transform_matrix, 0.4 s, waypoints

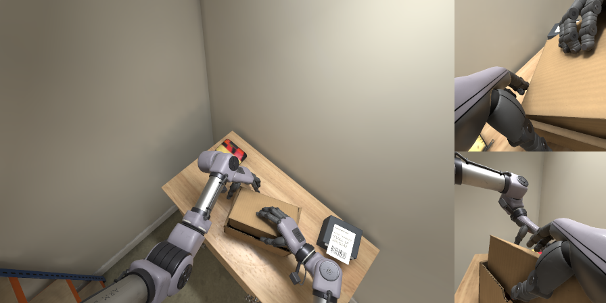R 427 -28 1002, 7 75 -66, 76 39 52, 72, tips 17 3 125, 24 90 126, 5 91 126, -15 92 122, -37 89 109. L 535 74 954, -21 -12 -97, -60 80 3, 96, tips 15 12 123, 26 -104 125, 5 -106 125, -16 -106 122, -40 -102 103. Base. Camera 224 24 1765, 49 18 -85, 35 -94 0
right matrix: -0.648 0.759 0.068 0.427 0.536 0.391 0.748 -0.028 0.541 0.521 -0.660 1.002; gripper: 0.072; thumb: 0.017 0.003 0.125; index: 0.024 0.090 0.126; middle: 0.005 0.091 0.126; ring: -0.015 0.092 0.122; little: -0.037 0.089 0.109
left matrix: -0.771 -0.600 -0.214 0.535 -0.589 0.799 -0.122 0.074 0.244 0.032 -0.969 0.954; gripper: 0.096; thumb: 0.015 0.012 0.123; index: 0.026 -0.104 0.125; middle: 0.005 -0.106 0.125; ring: -0.016 -0.106 0.122; little: -0.040 -0.102 0.103
base: 0.000 0.000 0.000

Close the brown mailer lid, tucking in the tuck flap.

right matrix: -0.596 0.803 0.002 0.416 0.529 0.392 0.753 -0.029 0.604 0.450 -0.658 1.006; gripper: 0.090; thumb: 0.014 -0.006 0.124; index: 0.025 0.098 0.125; middle: 0.005 0.099 0.126; ring: -0.015 0.099 0.122; little: -0.038 0.096 0.106
left matrix: -0.774 -0.596 -0.214 0.534 -0.585 0.802 -0.122 0.073 0.245 0.031 -0.969 0.953; index: 0.026 -0.107 0.124
